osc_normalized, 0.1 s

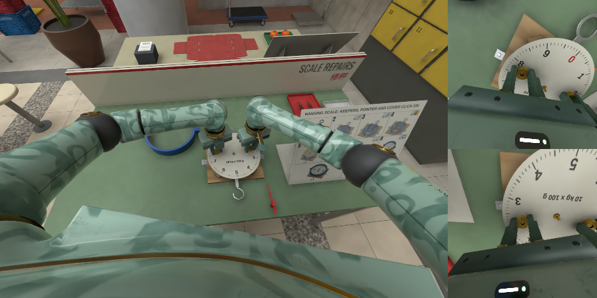R 480 -37 66, -1 0 -100, -52 85 0, 22. L 446 96 66, 0 0 -100, 54 -84 0, 23. Base. Head 9 58. Camera 111 11 632, 52 9 -85, 16 -99 0

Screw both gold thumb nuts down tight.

[0.000, 0.000, 0.000, -0.001, 0.000, -0.351, 1.00, 0.000, 0.000, 0.000, 0.000, -0.001, -0.362, 1.00, 0.000, 0.000, 0.000, 0.000, 0.000]
